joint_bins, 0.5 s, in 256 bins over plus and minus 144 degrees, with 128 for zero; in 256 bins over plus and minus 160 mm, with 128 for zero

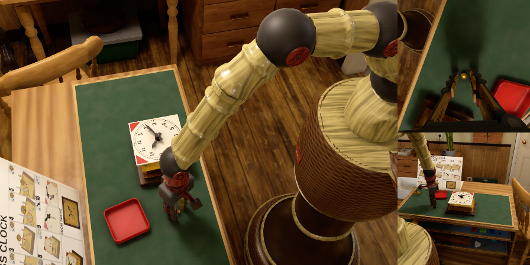R joints -18 35 35 83 0 27 64, 586 182 34, 0 0 -100, 72 69 0, 29. Torso joints 389. Base. Camera 557 718 1220, -3 -57 -82, -100 1 3

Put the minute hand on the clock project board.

129 125 127 130 128 130 127 57 128 128 128 128
